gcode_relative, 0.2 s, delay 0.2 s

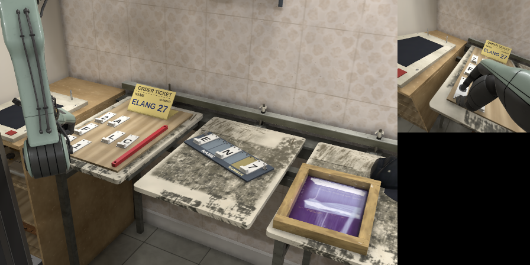R 16 368 52, -25 24 -94, 59 81 5, 8, tips 20 37 149, 21 75 150, 8 53 90, -13 48 80. Base. Camera 294 -1087 800, 15 87 -46, 99 -16 1

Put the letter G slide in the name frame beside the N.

G91 G1 X0.4 Y-0.1 Z-6.8 A0.0 B0.0 C0.0 S4.7
M100 (thumb) 0.1 -0.6 0.0
M100 (index) 0.0 0.8 0.0
M100 (ring) 0.0 1.0 0.6
